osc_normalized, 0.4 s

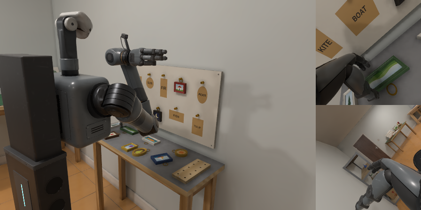R 289 -258 571, 63 -78 0, -78 -63 0, 96, tips 17 -10 123, 29 104 124, 6 104 124, -13 40 66. L 659 275 45, 3 3 -100, -98 22 -2, 74, tips 17 -1 124, 28 -92 125, 6 -92 125, -13 -40 67. Base. Camera -431 -726 596, 80 54 -26, 56 -83 2

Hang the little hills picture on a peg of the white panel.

[0.000, 0.000, 0.000, 0.000, 0.000, 0.000, -1.00, 0.000, 0.000, 0.000, 0.000, 0.000, 0.000, 0.000, 0.000, 0.000, 0.000, 0.000, 0.000, 0.003, 0.007, -0.039, -0.011, 0.040, 0.029, -0.55, 0.000, 0.000, 0.000, 0.000, 0.000, 0.000, 0.000, 0.000, 0.000, 0.000, 0.000, 0.000, 0.000, 0.000, 0.000]
